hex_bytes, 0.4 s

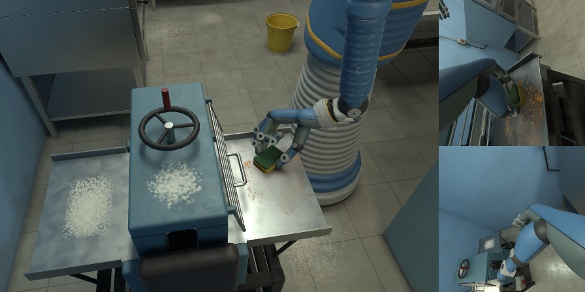R -260 367 1292, 17 47 -87, -92 39 3, 154, tips 26 -17 196, 37 167 199, 7 168 200, -22 168 194. L 168 863 741, -44 82 -37, 67 3 -74, 53, tips 26 -34 198, 42 -113 200, 11 -113 200, -19 -65 104. Camera 1753, 0 74 67, 100 1 0

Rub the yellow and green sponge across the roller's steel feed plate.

80B7F78138008008000008008008008008008008008008008008008005A5B879987F8800804C10800800800800800800800800800800800800
